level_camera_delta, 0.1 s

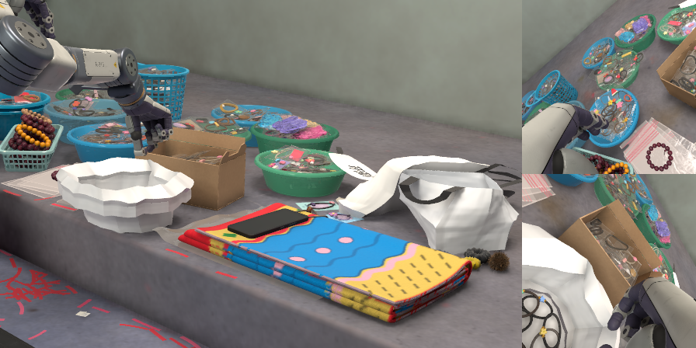R -210 469 1733, 20 98 -7, 31 1 95, 8, tips 17 29 106, 18 61 107, 6 43 74, -10 40 66, -21 39 60. L -504 260 1937, 0 100 0, -66 0 -75, 96, tips 15 12 123, 21 -106 124, 4 -106 125, -13 -107 122, -28 -104 102. Camera 620, 1 28 96, 100 -4 0

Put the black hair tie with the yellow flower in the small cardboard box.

R500529503501500500493t501507498i501494498m500500499r500500499l500500499 L500500500
